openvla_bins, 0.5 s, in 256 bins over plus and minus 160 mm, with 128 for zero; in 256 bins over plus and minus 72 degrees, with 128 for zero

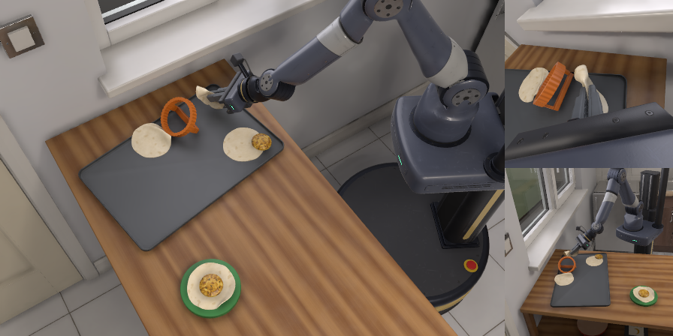R -104 -192 1471, -73 3 68, 43 -76 49, 3. Camera 1191, 0 -55 -84

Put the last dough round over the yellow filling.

128 124 97 128 127 126 0
